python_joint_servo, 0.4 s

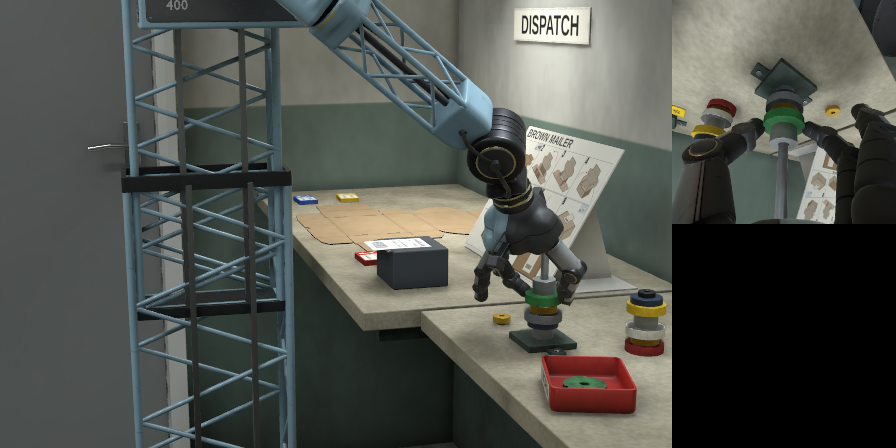R joints 4 93 50 94 -60 29 -154, 494 469 91, -32 41 -86, -79 -62 0, 49, tips 0 -38 175, 30 96 176, 0 35 177, -30 95 176. Torso joints 883. Base. Camera 1917 -150 511, -96 20 -20, 20 98 -1
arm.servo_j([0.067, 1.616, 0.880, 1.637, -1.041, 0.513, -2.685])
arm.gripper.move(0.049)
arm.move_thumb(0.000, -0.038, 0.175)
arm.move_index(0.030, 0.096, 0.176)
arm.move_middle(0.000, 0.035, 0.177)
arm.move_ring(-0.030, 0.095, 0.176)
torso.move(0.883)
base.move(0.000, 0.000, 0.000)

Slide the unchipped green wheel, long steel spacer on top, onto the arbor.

arm.servo_j([0.063, 1.622, 0.877, 1.631, -1.043, 0.509, -2.686])
arm.gripper.move(0.035)
arm.move_thumb(0.000, -0.022, 0.171)
arm.move_index(0.030, 0.095, 0.176)
arm.move_middle(0.000, 0.010, 0.170)
